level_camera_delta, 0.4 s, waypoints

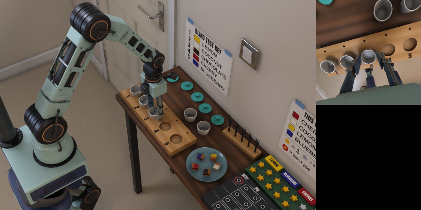R -37 1284 1141, 1 100 0, 55 0 -84, 53. Base. Camera 2164, -1 74 67, 100 2 0

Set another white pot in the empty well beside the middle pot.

R500493500500500500515
